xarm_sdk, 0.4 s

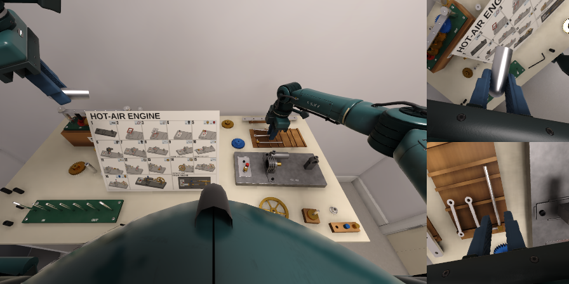R 584 -250 71, 0 2 -100, -100 -3 0, 20. L 393 308 405, 17 0 -99, -86 -50 -15, 22. Base. Head 0 50. Camera 106 0 593, 64 0 -77, 0 -100 0
right.set_servo_cartesian([584.3, -249.9, 70.9, 179.9, 1.3, -88.4])
right.set_gripper_position(153)
left.set_servo_cartesian([392.5, 308.4, 404.6, -171.5, -4.9, -60.7])
left.set_gripper_position(170)
base.move(0.0, 0.0, 0.0)
head.move(0.1, 50.1)

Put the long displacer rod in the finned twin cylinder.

right.set_servo_cartesian([588.8, -246.4, 38.9, 179.9, 2.1, -88.9])
left.set_servo_cartesian([392.4, 308.5, 404.7, -171.4, -5.0, -60.8])
left.set_gripper_position(1)
base.move(-0.1, 0.0, 0.0)
